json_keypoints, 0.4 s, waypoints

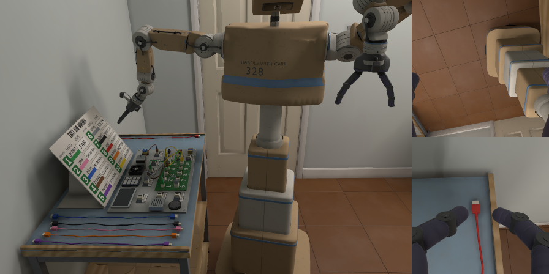R -12 -787 117, 8 -68 -73, -99 -13 1, 25, tips 0 -21 146, 0 20 146. L 361 302 416, 0 0 -100, 0 -100 0, 126, tips 0 75 146, 0 -74 147. Base. Camera 1364 98 772, -86 -26 -45, -27 96 -5
{"right": {"points": [-22.1, -704.8, 204.1, 9.7, -783.9, 116.8, -34.7, -789.6, 117.2], "thumb": [0.0, -20.9, 145.7], "index": [0.0, 20.4, 146.2]}, "left": {"points": [360.9, 302.2, 536.2, 360.6, 229.0, 416.3, 360.5, 375.1, 416.1], "thumb": [0.0, 74.6, 146.0], "index": [0.0, -74.0, 146.6]}, "base": [0.0, 0.0, 0.000]}

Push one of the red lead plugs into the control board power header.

{"right": {"points": [-24.7, -728.5, 127.8, 17.9, -812.5, 50.1, -25.5, -822.4, 49.8]}, "left": {"points": [360.0, 302.7, 536.2, 359.8, 229.5, 416.3, 359.8, 375.6, 416.2]}}
